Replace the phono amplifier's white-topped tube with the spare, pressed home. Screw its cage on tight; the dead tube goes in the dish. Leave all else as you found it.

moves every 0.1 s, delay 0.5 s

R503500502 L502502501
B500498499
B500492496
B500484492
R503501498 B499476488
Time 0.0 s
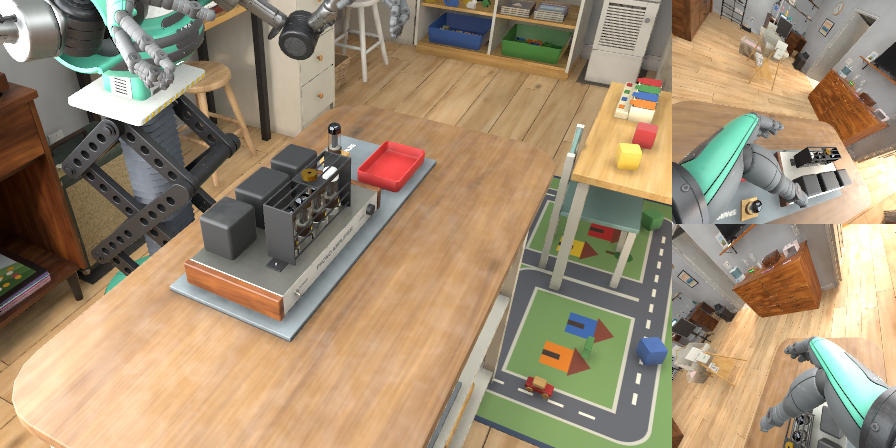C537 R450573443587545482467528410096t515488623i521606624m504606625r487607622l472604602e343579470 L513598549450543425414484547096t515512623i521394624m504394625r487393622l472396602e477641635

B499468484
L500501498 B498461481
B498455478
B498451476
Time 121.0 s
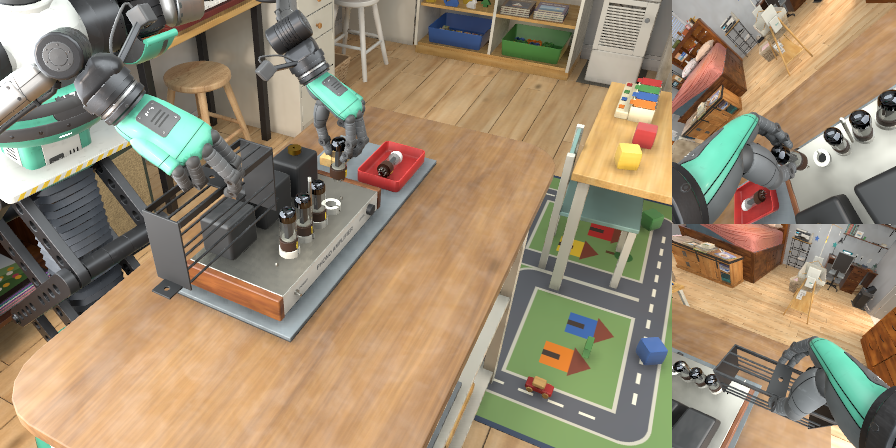C537 R458608414517593532587500451050t514514624i524579625m506579625r490543556l478542551e356605389 L499641489500600500413500549021t515472624i524437626m506435625r490457556l478458551e464591586

L495513491
L498513497
L499508500
hold
hold
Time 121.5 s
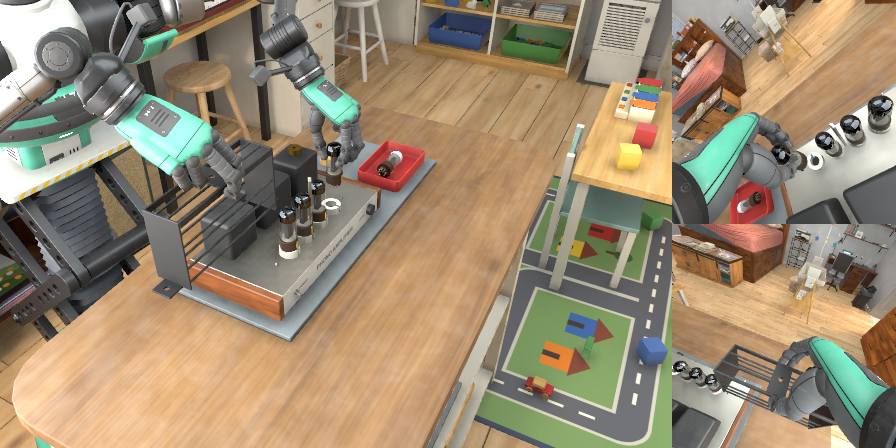C537 R458608414517593532587500451050t514514624i524579625m506579625r490543556l478542551e356605389 L496642484500600501413500549022t515473624i524437626m507435625r490457556l478458551e467590581

hold
hold
hold
hold
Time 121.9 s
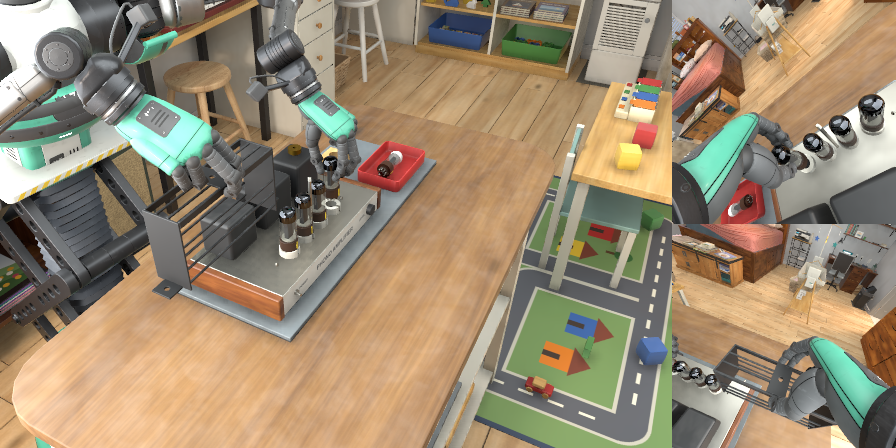C537 R458608414517593532587500451050t514514624i524579625m506579625r490543556l478542551e356605389 L495647482500600500413500549022t515473624i524437626m507435625r490457556l478458551e467591580

L501500501
L501502501
L501504501
L500505501
L500505501
L499505500
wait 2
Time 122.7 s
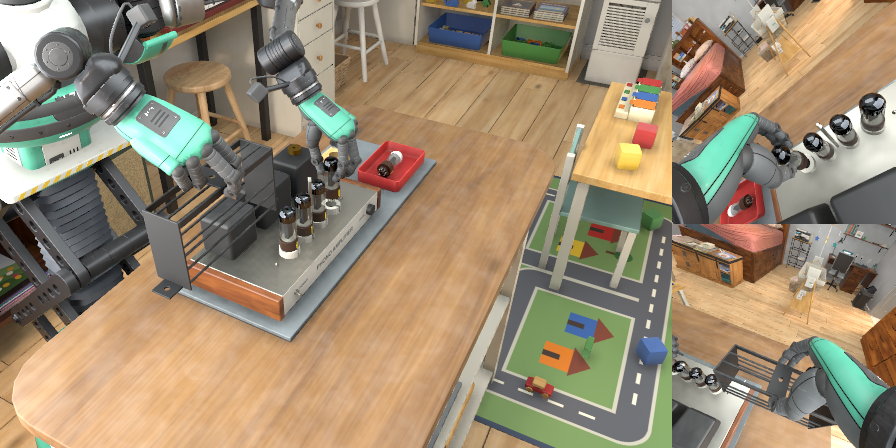C537 R458608414517593532587500451050t514514624i524579625m506579625r490543556l478542551e356605389 L496647482500600500413500549022t515473624i524437626m507435625r490457556l478458551e467592580

hold
L500502501
L500504501
hold
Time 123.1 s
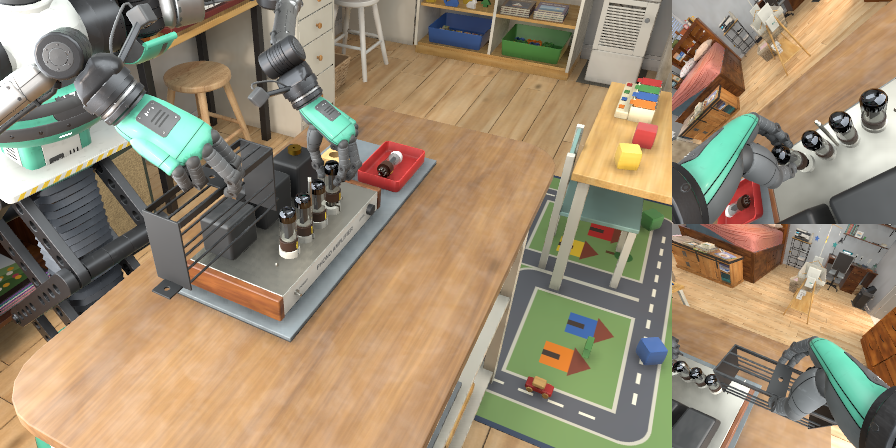C537 R458608414517593532587500451050t514514624i524579625m506579625r490543556l478542551e356605389 L496650482500600500413500549022t515473624i524437626m507435625r490457556l478458551e467592580

hold
hold
L500500500t502483495i498508497m499508497
L500501500t503475491i498512495m499512495r500500501
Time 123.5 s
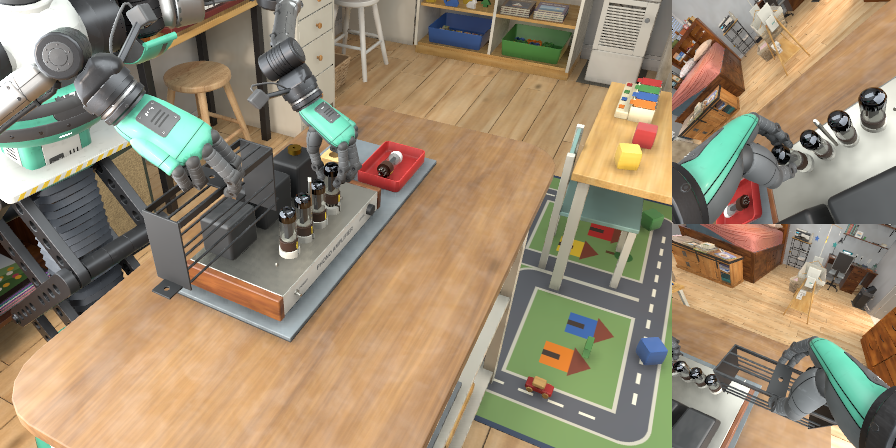C537 R458608414517593532587500451050t514514624i524579625m506579625r490543556l478542551e356605389 L496651482500600500413500549022t515473624i524437626m507435625r490457556l478458551e467593580

L499502500t503473490i498513495
L499503500t503473490i498514495m500513494
L500504500r499500500
L500504501
L500504501
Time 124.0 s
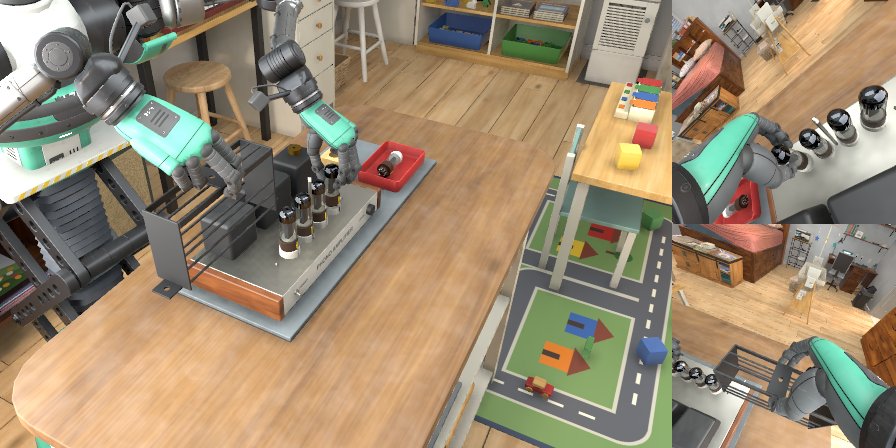C537 R458608414517593532587500451050t514514624i524579625m506579625r490543556l478542551e356605389 L496651482500600500413500549021t516472624i524437625m506435625r490457556l478458551e467593580

L500506501
L501507501
L501508501
hold
